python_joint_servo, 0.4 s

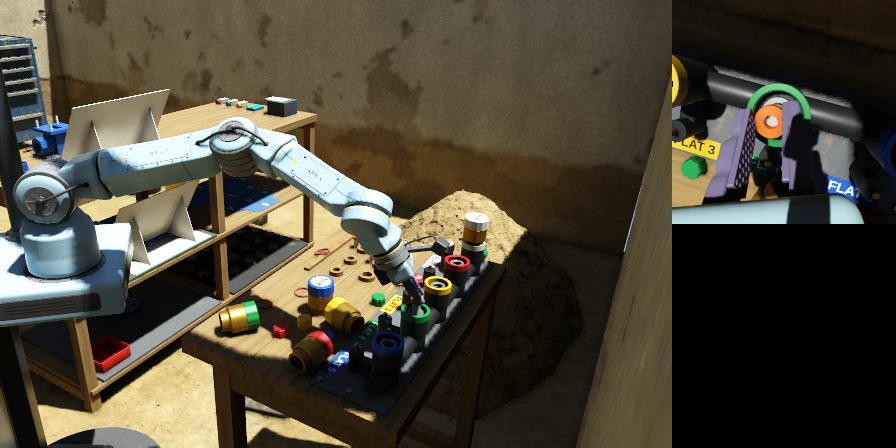R joints 8 73 -61 58 -80 -60 -33, 738 -380 125, 50 -20 -84, -35 -94 1, 21. Torso joints 584. Base. Camera 342 -1201 674, 25 88 -41, 97 -26 3
arm.servo_j([0.142, 1.274, -1.058, 1.018, -1.398, -1.045, -0.574])
arm.gripper.move(0.021)
torso.move(0.584)
base.move(0.000, 0.000, 0.000)

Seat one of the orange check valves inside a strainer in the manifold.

arm.servo_j([0.147, 1.304, -1.044, 1.013, -1.387, -1.023, -0.592])
arm.gripper.move(0.012)
